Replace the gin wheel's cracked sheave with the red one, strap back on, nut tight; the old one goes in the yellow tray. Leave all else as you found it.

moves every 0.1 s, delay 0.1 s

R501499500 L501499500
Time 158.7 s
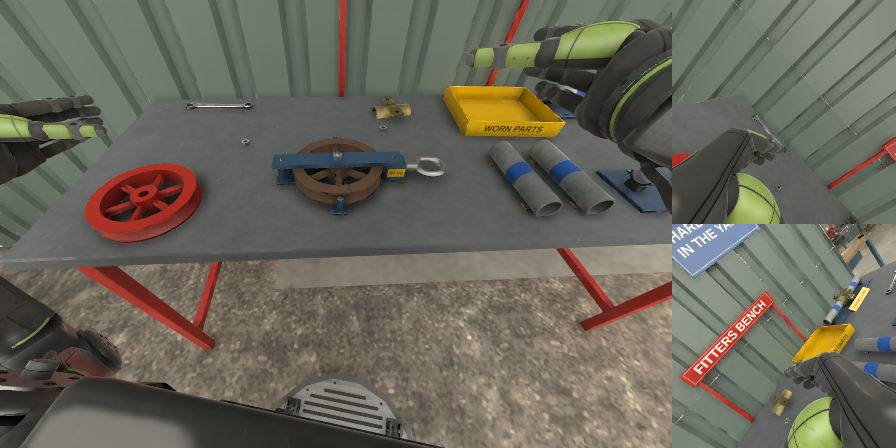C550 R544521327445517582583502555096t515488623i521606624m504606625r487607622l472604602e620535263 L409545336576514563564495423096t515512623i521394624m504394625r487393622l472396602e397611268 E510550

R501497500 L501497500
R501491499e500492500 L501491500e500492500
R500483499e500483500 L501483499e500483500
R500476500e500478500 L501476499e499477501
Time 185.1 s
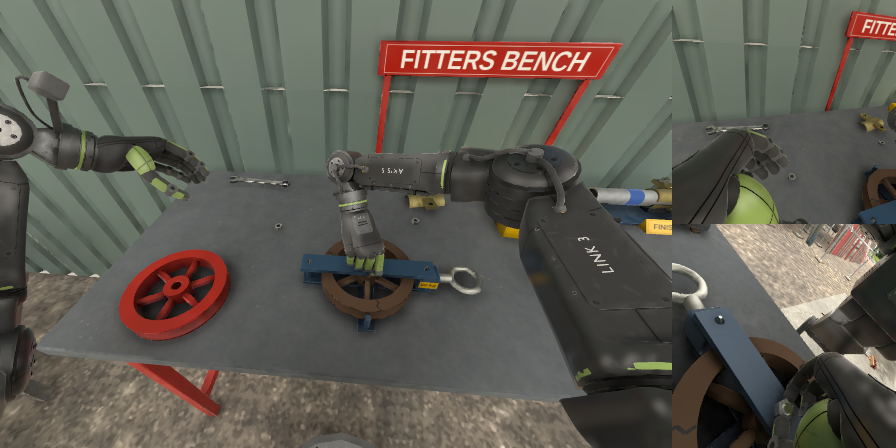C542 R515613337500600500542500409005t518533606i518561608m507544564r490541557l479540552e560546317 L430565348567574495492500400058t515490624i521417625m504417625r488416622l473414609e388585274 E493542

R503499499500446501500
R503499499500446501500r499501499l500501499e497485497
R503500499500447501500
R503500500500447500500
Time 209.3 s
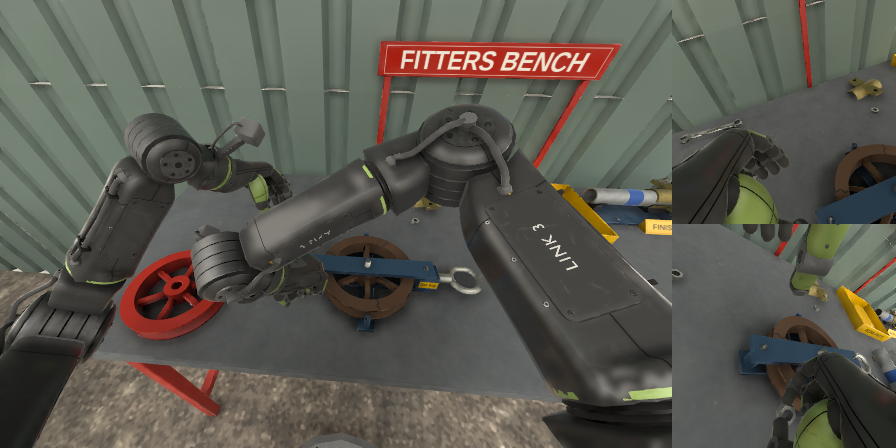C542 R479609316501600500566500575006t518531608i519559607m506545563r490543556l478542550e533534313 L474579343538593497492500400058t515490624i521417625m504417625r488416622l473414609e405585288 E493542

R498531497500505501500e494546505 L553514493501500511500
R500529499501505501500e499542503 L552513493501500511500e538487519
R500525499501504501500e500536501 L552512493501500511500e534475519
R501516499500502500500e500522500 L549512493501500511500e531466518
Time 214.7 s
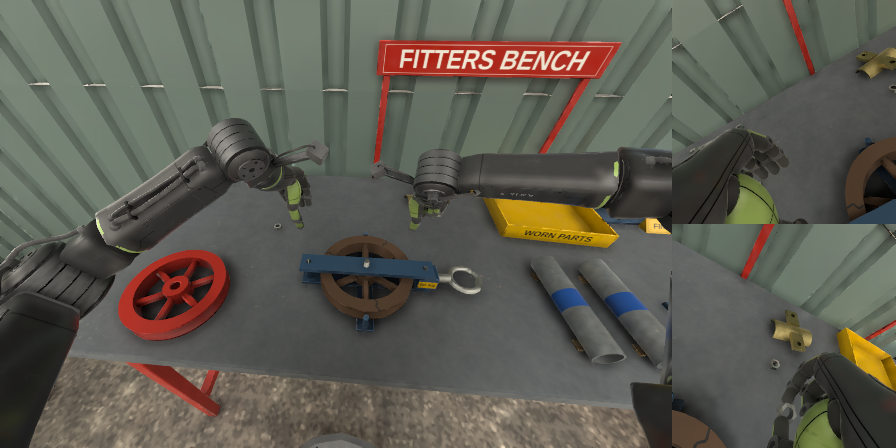C542 R550603364500600500540500592005t518532606i519561609m506545563r490543556l478542550e603539297 L485587350515599499492500400058t515490624i521417625m504417625r488416622l473414609e411569297 E493542

R522520515500495500500 L546505479500500505500
R511527508500495500500 L546505480500500505500
R503531502501496500500 L545505480500500505500
R501531500501497500500 L542506481500500504500e539487509
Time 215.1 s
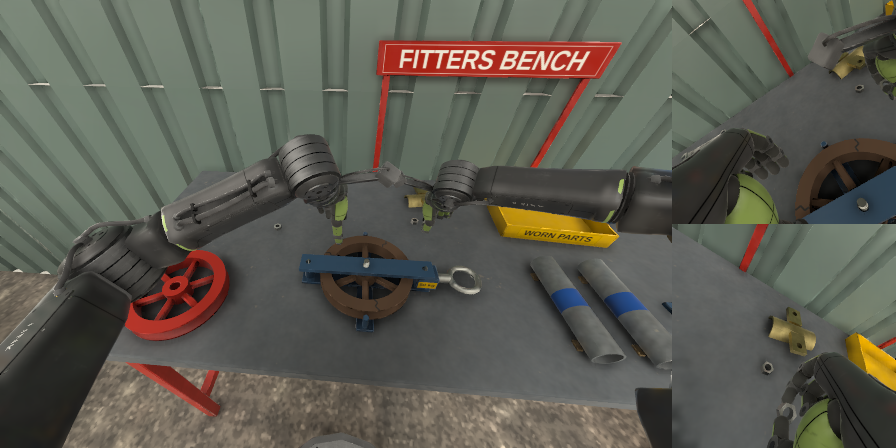C542 R556613369500600500534500594005t518532606i519561609m506545563r490543556l478542550e605543296 L502589343508600499493500400058t515490624i521417625m504417625r488416622l473414609e423568301 E493542

R499528499501497500500 L531510485501501504500e528484506
R498524499501497500500 L519515490501501504500e518493503
R498514499 L508519495500500502500
R499504499 L502518498500500501500
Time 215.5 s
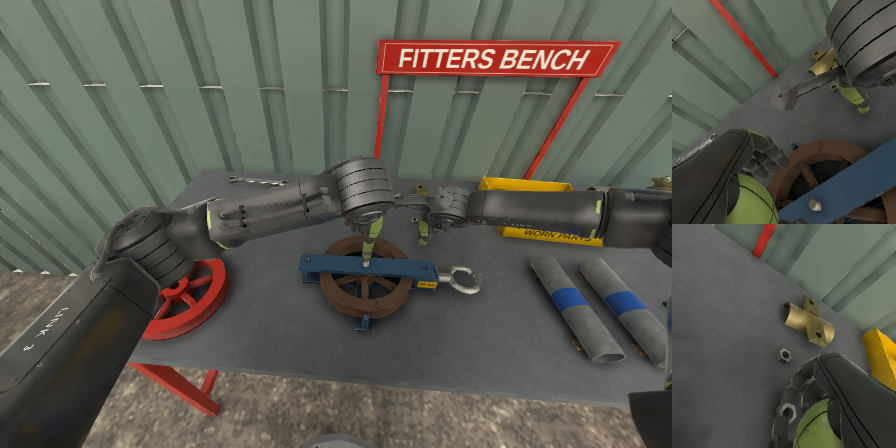C542 R556624369500600500529500596005t518532606i519561609m506545563r490543556l478542550e604549297 L514595338501600500492500400058t515490624i521417625m504417625r488416622l473414609e436564304 E493542

L499511499500500501500
hold
hold
hold
L499499499
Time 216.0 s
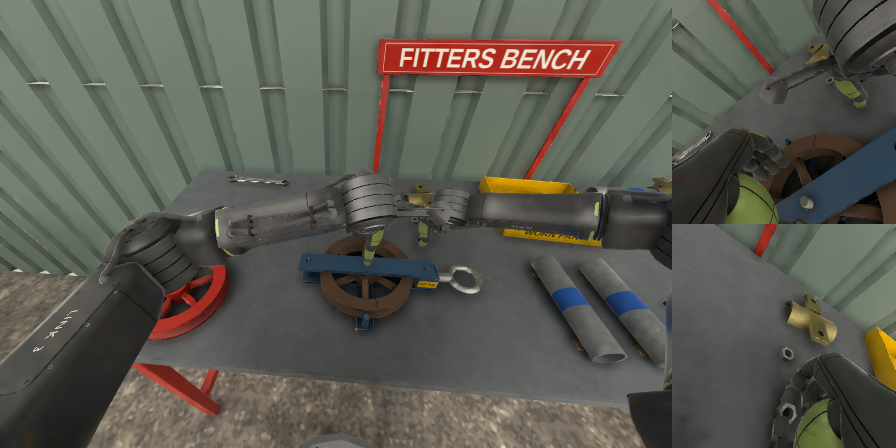C542 R556624369500600501529500596005t518532606i519561609m506545563r490543556l478542550e605549297 L514599338500600500492500400058t515490624i521417625m504417625r488416622l473414609e437565304 E493542

R499498499
R498497499 L497499499
hold
R498498499
hold
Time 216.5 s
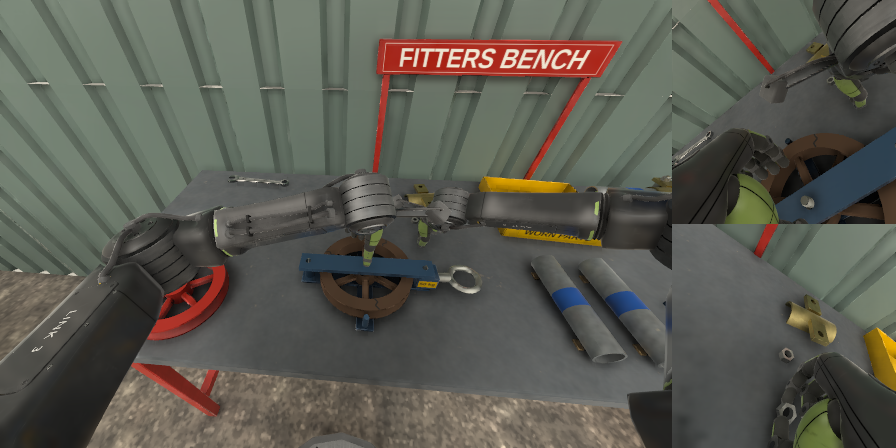C542 R556624369500600501529500596005t518532606i519561609m506545563r490543556l478542550e605549297 L514599338500600500492500400058t515490624i521417625m504417625r488416622l473414609e436565304 E493542

hold
R499502499 L500508495
R499505499t502510494 L500518493
R499506499 L500521493
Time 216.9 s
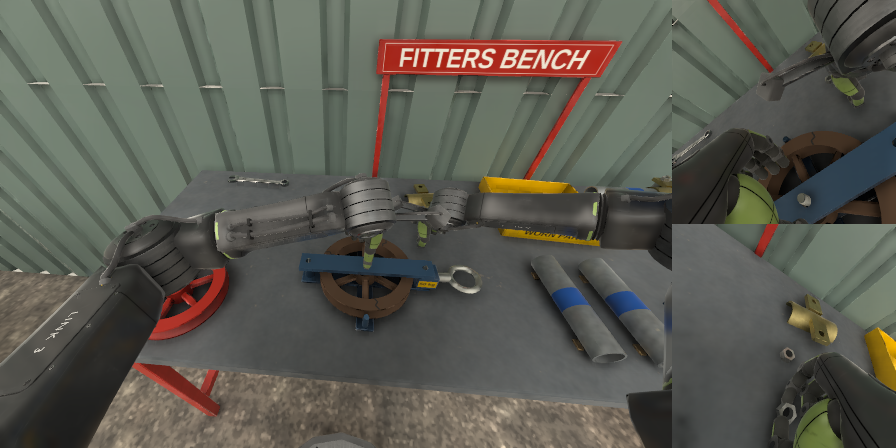C542 R556625369500600501529500596005t518532606i519561609m506545563r490543556l478542550e605549297 L514601337500600500492500400058t515490624i521417625m504417625r488416622l473414609e436566304 E493542

R500507498e498500502 L500518495
R500507498 L500516497
Rt499505499i501493496 L499513498
Rt499504500i501495498 L499508498
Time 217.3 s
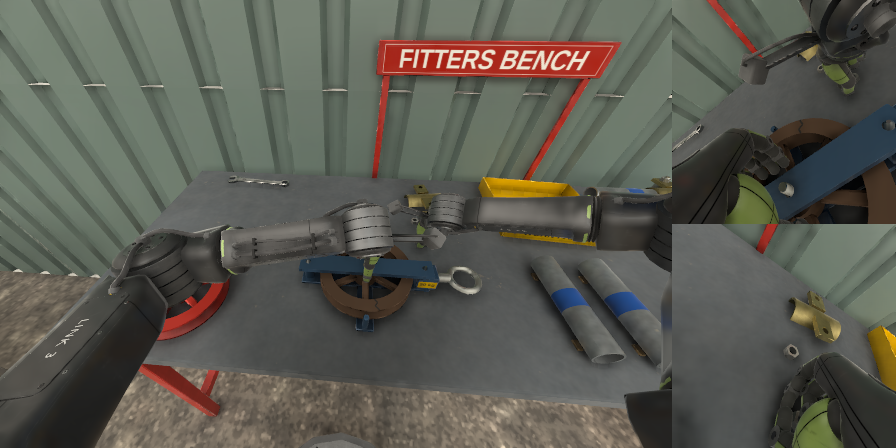C542 R556628369499600501529500596000t520540602i520553604m506545563r490543556l478542550e604550298 L514610335500600500492500400058t515490624i521417625m504417625r488416622l473414609e436572303 E493542

L499501499
Rt500504499i501494498
Rt500505498i501493497
R499499499t500506498i500492497 L499499499
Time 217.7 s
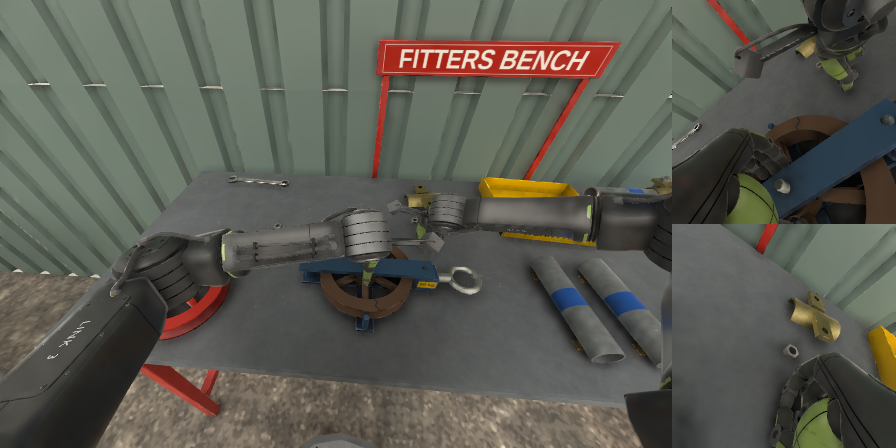C542 R556627369499600501529499596000t519541603i522552605m506545563r490543556l478542550e604550298 L514611335500600500492500400058t515490624i521417625m504417625r488416622l473414609e436573303 E493542

hold
Rt500507497i497494497
Ri497495497
hold
Lt500497500i500502500m500503500r500502500l500503500
Rt499504498i497497498m500500501r500500501l500499501 Lt500494500i500505500m500505500r500505500l500506500
Rt498494502i495509501m500499506r500499504l501498504 Li500505500m500505500r500505500
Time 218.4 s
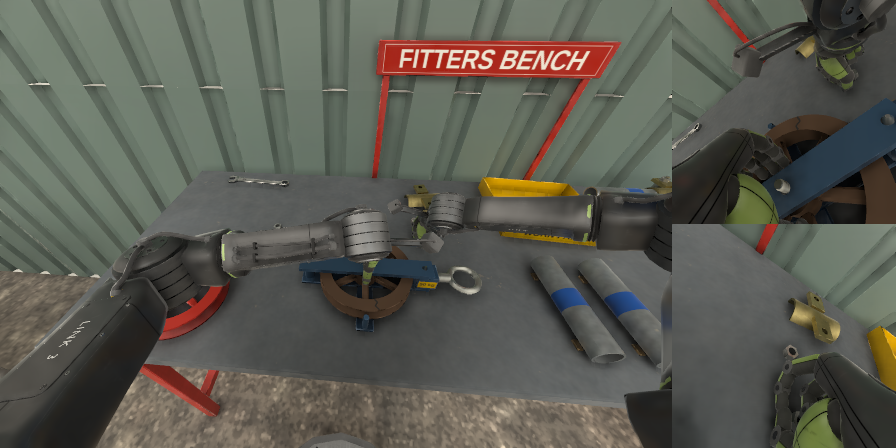C542 R556627369499600501529499596000t519541604i524550606m506545563r490543556l478542550e604549298 L514611335500600500492500400057t515489624i521417625m504418625r488416622l473415609e435573303 E493542

Rt498486501i495518502r500498508l501499505 Lt500495500i500505500m500505500r500505500l500506500
Rt498483502i495519501m500498508r500498505l501498505 Lt500496500i500499500m500505500r500505500l500506500
R500497499t499487502i496517502m500500506r500500502l500499503 Lt500496500i500499500m500500499r500505500l500506500
R500495499t500493501i497512501m500501505r500500502 Lt500496500m500499500r500505500l500505500
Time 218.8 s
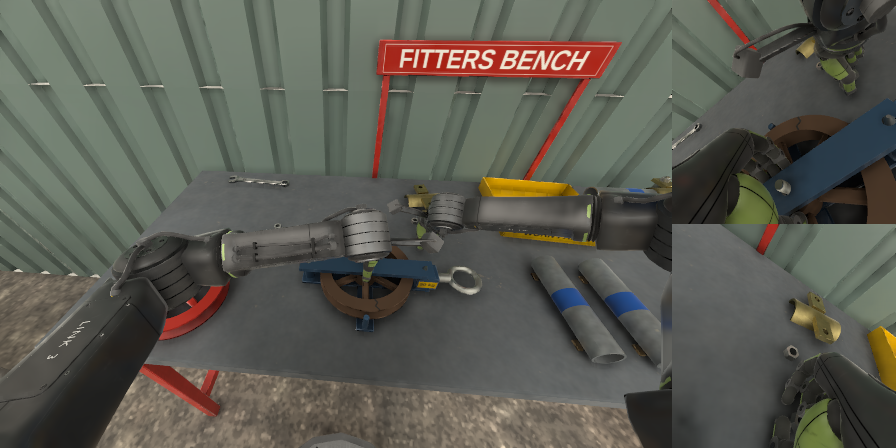C542 R556627369499600501529499596013t517527606i518566607m506543571r490541562l479540556e604549298 L514611336500600500492500400046t515482624i521420625m504423626r488423622l472424609e436573302 E493542

R500488499t500498500i497507501l500500502 Lt500499500i500501500m500501500r500501500l500501500
R499480498i499500500m500500501 Lt500493499i500505500m500504500r500501500l500499500
R499473498t500501500i501496500r500500502 Lt500492499m500505499r500502499
R499471499i500495500l501500502 Lt500494499
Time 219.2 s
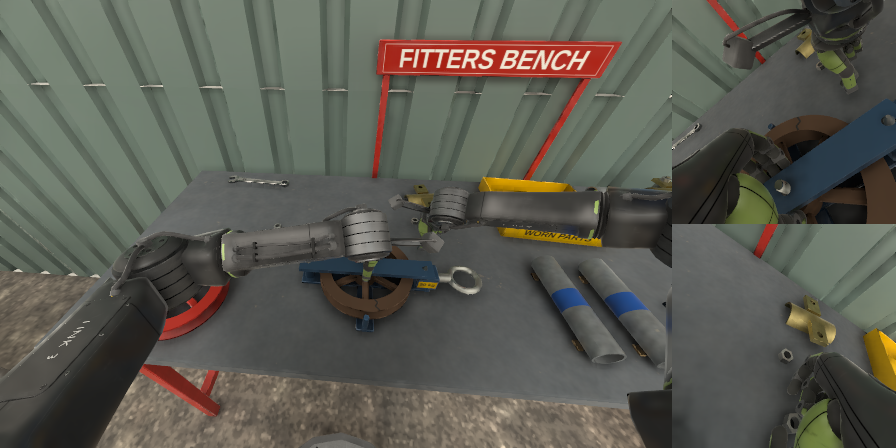C542 R556623369500600501529500596021t517523606i516575608m506544574r490541564l478539558e605548297 L514611335500600500492500400045t515481624i521421625m504422626r487424622l472426609e436573302 E493542

R499473499i500496500 Lt501494499i500504499m500505499l500501500
R499478499i500498500r500499501 Lr500502500
R499486499
Lt501493499
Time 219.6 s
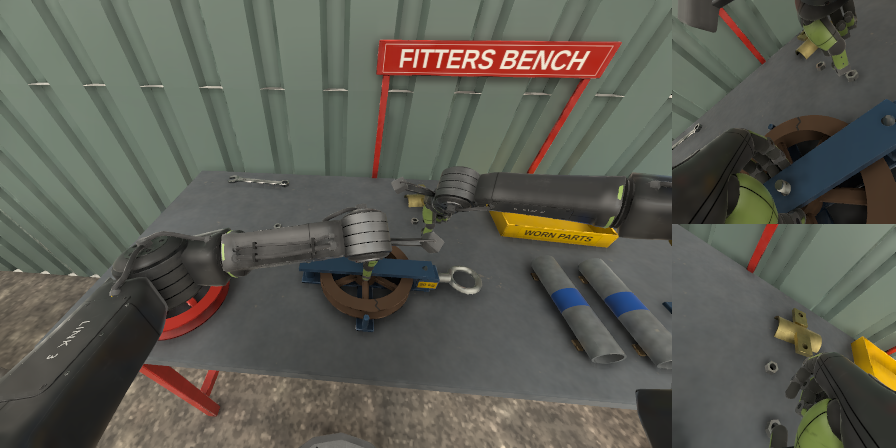C542 R556611369499600501530499596017t517524606i517569608m506543574r490540566l479539560e606543295 L514611335500600500492500400041t515480624i521423625m504424625r487424622l472426609e436573302 E493542

Lt501492499
Lt501491498i500503500m500505499r500503499
Lt501489498i500504500
hold
Ri500500501 Lt501487498i499506500m501506499l500501500
Rt501498505i499505508
Rt502486515i498518516 Lt501485497i500507499m501507499
Rt500473517i498529515 Lt501484497i500508499m500508499l500501500
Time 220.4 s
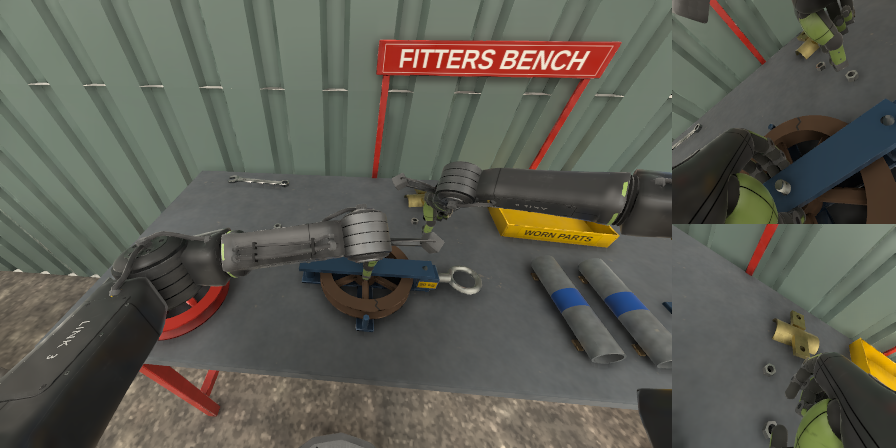C542 R556611369500600501530500596018t517524608i517571610m506543574r490540566l479539560e606543295 L514611335500600500492500400040t515479624i521424625m504424625r487424621l472427609e435573302 E493542

Rt500471511i500528507 Lt501482496i500509499r501504499
Rt500478502
Rt498490499i501506498 Lt501480495i499510498m500509498l500501500
Rt497494499 Lt501479495i499511498m500510498
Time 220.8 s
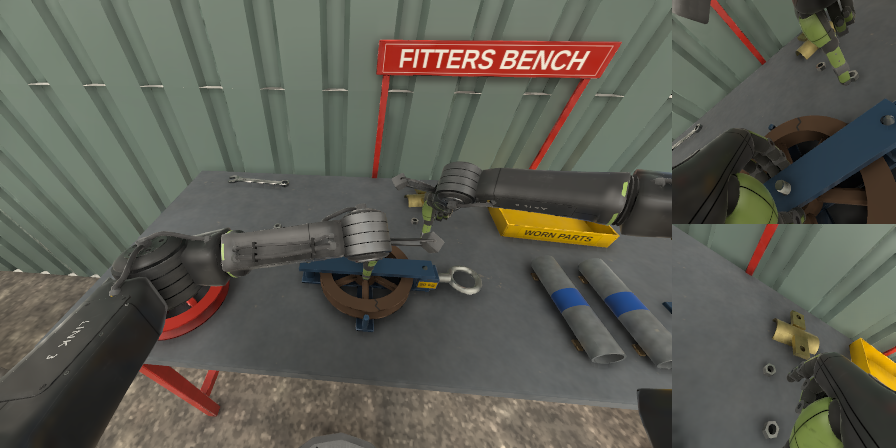C542 R556611369500600501530500596065t518493624i515604624m506543574r490540566l479539560e606543295 L514611335500600500492500400039t515478624i521424625m504424626r488424621l472428609e435573302 E493542

Lt502477494
hold
Ri500501500 Lt502475493i500512498m501510498
hold
Lt502473492i500513497m501511497r500504500
hold
Lt502471491i499515497m500512497r500505499
hold
Lt503469490i500516497r500506499
hold
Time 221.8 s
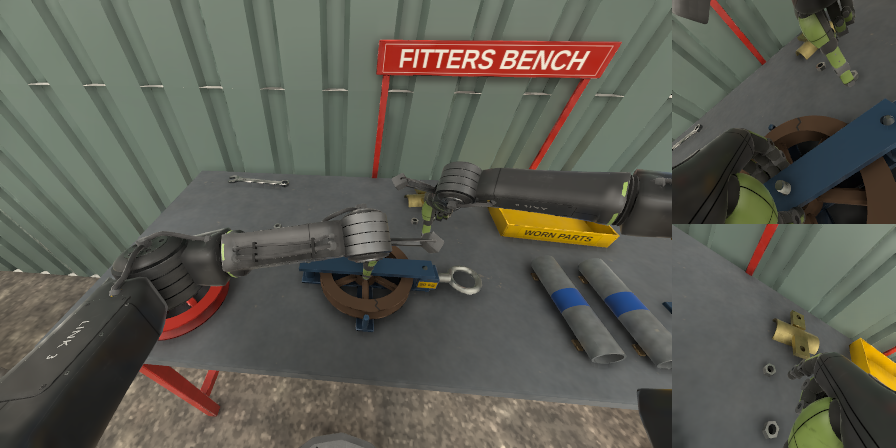C542 R556611369500600501530500596072t515487623i515606623m506543574r490540566l479539560e606543295 L514611336500600501492501400038t515478624i521425625m504425626r487425622l472429609e435573302 E493542

Lt503467489i500517497m501513497
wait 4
R499498499
hold
Rt500510502i499488502 L499500498
L499497498
Rt500508501i500490501 L499494498
Rt500504500 L500490498
Rt500503500 L500485498
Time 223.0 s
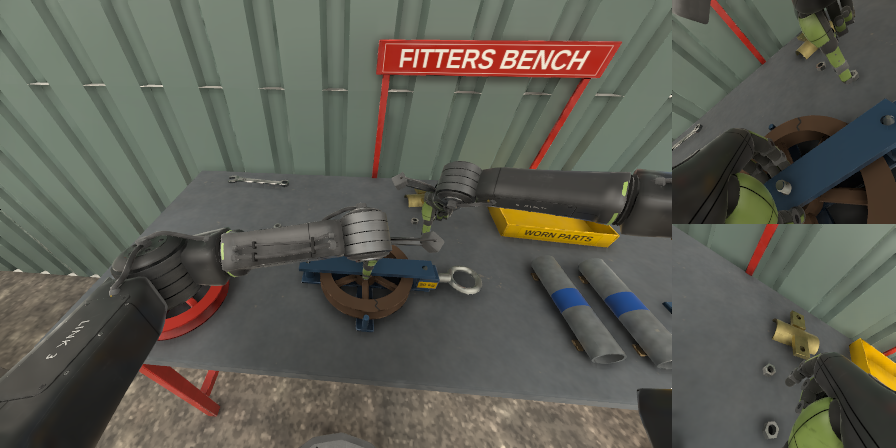C542 R556611369500600500530500596056t515497625i515594625m506543574r490540566l479539560e606543295 L514610335500600500492500400038t515478624i521425626m504424626r487424622l472429609e435572302 E493542

Ri500497500 L499479499
Ri500500501 L499477499
Rt500501500i500501500 L499473499
L499471499
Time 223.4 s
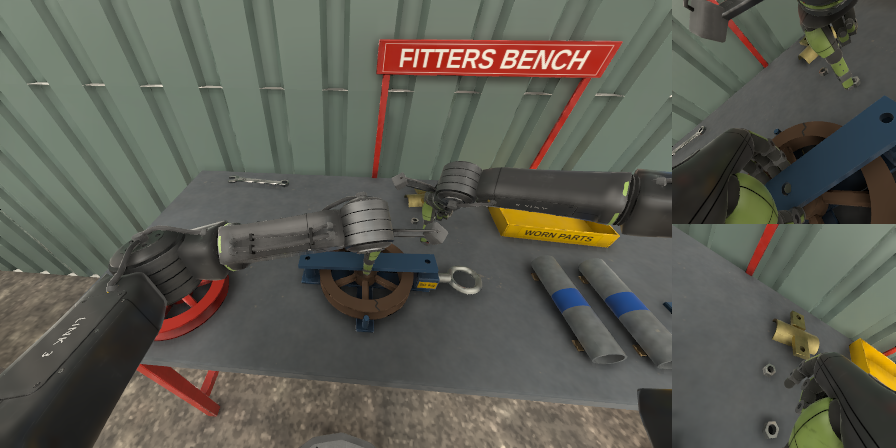C542 R556611369500600501530500596053t515500625i515593626m506543574r490540566l479539560e606543295 L514604335500600500492500400038t516478624i521425626m504425626r487425622l472429609e436569303 E493542

L498468500
R499496498501499501500 L494468501
R499486498501497503500 L481473506
R499475497502494505500 L468482511e471493497
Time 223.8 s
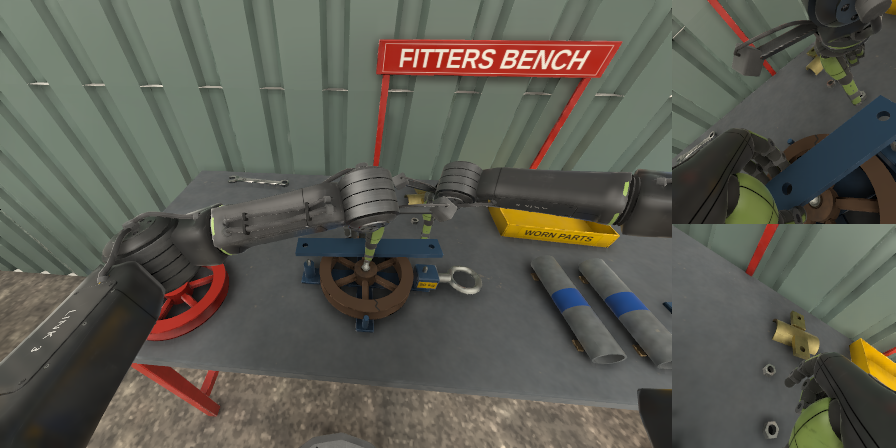C542 R556610368498600501528499596053t515500625i515593625m506543574r490540566l479539560e607543293 L512592336500600500492500400038t517478625i521425626m504425626r487426621l472429609e434563303 E493542

R496467495503490508500 L457491515500501500500t500467488i499517496m500513496r501505499e462498494
R489465490503488510500 L453495517e458501491
R479475481503487511500 L451499517e460503489
R468485473504487512500 L453497517501501500500e462502487
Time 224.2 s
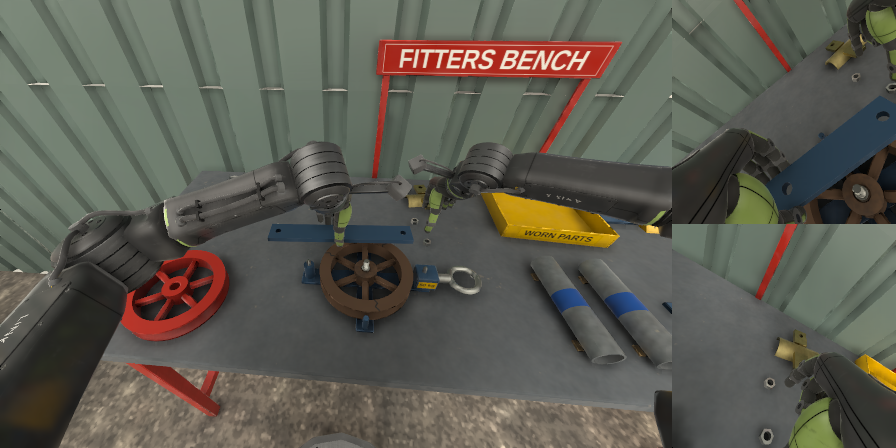C542 R553597366486599504514498599053t515500625i515594625m506543574r490540566l479539560e614542286 L495590343500600500491500400038t517478624i520425626m504425626r488426621l472429609e418563300 E493542

R463494468503487512500 L452497517t499467489e463502485
R461496467503487511500 L452496517e466503484
R460497467503487511500 L452497517e470502484
R460496468504486512500 L453497517e471500483
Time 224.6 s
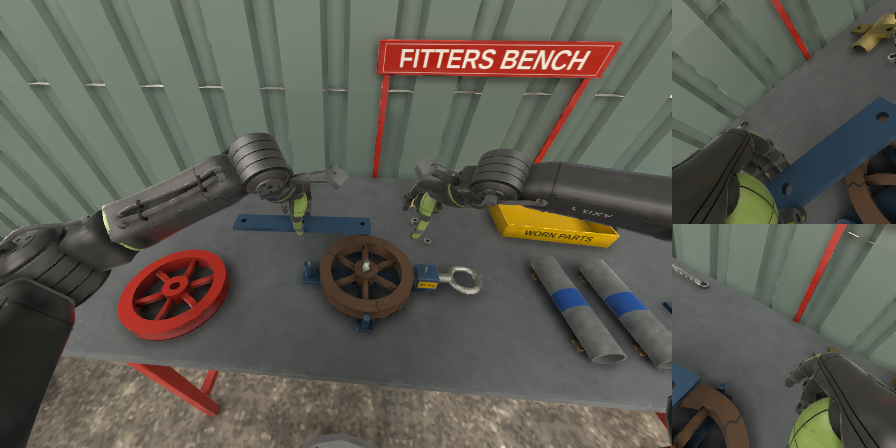C542 R538595355470595504498495600053t515500625i515594625m506543574r490540566l479539560e616544283 L477591350500600500490500400038t517478625i520425626m503425626r488426621l472429609e406565295 E493542

R461497468503487512500 L452498517500501500500e474501483
R464499470503488511500 L452497517e477499484
R472506478503489510500 L453496517501501500500t499467488e480499485
R482513485503490509500 L453496517e483500486
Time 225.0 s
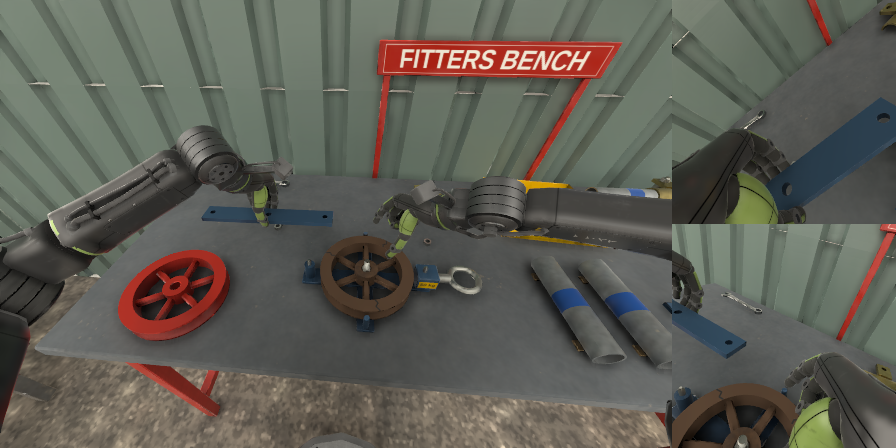C542 R521594342454589501480488597053t515500625i515594625m506543574r490540566l479539560e617547282 L457592358500600499489499401038t516478625i520425626m503425626r488426621l472429609e395565288 E493542

R492518492502492508500 L453497517e486499488
R498519497501494506500 L453497517e488499489
R501512499 L453497517501501500500e491498492
L453497517e494496495
